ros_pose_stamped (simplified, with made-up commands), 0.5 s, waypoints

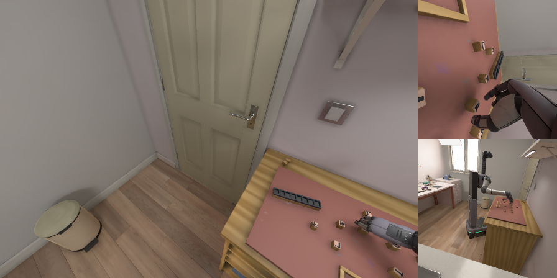R 314 -526 905, 43 -33 -84, 60 80 0, 23, tips 12 15 105, 13 64 105, 6 37 62, -9 34 55. Base. Head 0 40. Camera 134 -3 1442, 77 0 -64, 0 -100 0
pose: {position: {x: 0.3136, y: -0.5262, z: 0.9051}, orientation: {x: 0.305, y: 0.909, z: -0.090, w: 0.269}}
gripper: {position: 0.0230}
thumb: {thumb_x: 0.0120, thumb_y: 0.0147, thumb_z: 0.1048}
index: {index_x: 0.0127, index_y: 0.0638, index_z: 0.1054}
middle: {middle_x: 0.0057, middle_y: 0.0368, middle_z: 0.0621}
ring: {ring_x: -0.0085, ring_y: 0.0343, ring_z: 0.0553}
base: {forward: 0.0000, left: 0.0000, turn_left: 0.000}
head: {pan: 0.000, tilt: 0.699}

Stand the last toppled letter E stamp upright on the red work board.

pose: {position: {x: 0.3700, y: -0.4996, z: 0.9311}, orientation: {x: 0.348, y: 0.891, z: -0.107, w: 0.272}}
gripper: {position: 0.0233}
thumb: {thumb_x: 0.0122, thumb_y: 0.0140, thumb_z: 0.1048}
index: {index_x: 0.0127, index_y: 0.0639, index_z: 0.1054}
middle: {middle_x: 0.0057, middle_y: 0.0368, middle_z: 0.0617}
ring: {ring_x: -0.0085, ring_y: 0.0343, ring_z: 0.0554}
base: {forward: -0.0001, left: 0.0000, turn_left: 0.000}
head: {pan: 0.001, tilt: 0.700}
